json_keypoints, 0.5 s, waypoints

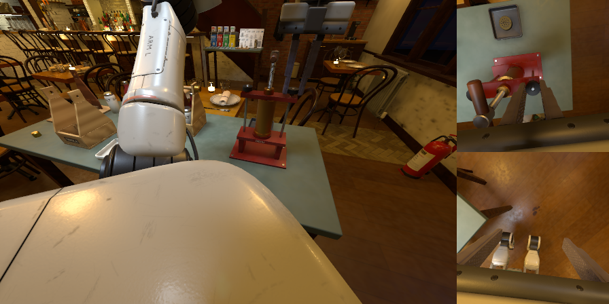R 434 -76 243, 0 0 -100, 0 -100 0, 128. L 406 418 241, 0 0 -100, 81 -58 0, 28. Base. Head 70 40. Camera 99 80 375, 26 72 -64, 94 -34 0
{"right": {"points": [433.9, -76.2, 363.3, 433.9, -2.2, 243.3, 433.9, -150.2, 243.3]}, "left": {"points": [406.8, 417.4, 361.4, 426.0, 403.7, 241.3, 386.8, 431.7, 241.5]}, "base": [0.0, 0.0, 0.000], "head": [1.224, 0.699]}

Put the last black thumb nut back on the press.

{"right": {"points": [434.1, -76.1, 363.2, 434.1, -2.1, 243.2, 434.1, -150.1, 243.2]}, "left": {"points": [406.8, 418.7, 360.4, 409.1, 388.9, 240.6, 403.7, 446.8, 240.2]}, "base": [-0.2, 0.0, 0.000], "head": [1.223, 0.699]}
